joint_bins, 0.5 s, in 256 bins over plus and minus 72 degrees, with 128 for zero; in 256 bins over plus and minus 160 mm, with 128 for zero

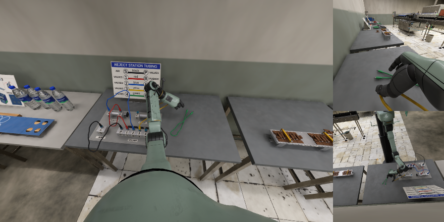R joints 7 42 73 -53 -112 126, 695 -262 128, 36 -44 -82, -80 -60 -2, 40, tips 34 20 149, 20 107 150, 8 52 90, -14 49 80. Torso joints 608. Base. Head -15 48. Camera 106 -18 737, 65 -17 -74, -26 -97 0

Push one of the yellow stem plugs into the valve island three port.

127 133 136 118 128 114 108 119 117 129 128 128 128 128 128 128 128 128 128 128 128 128 128 128 128
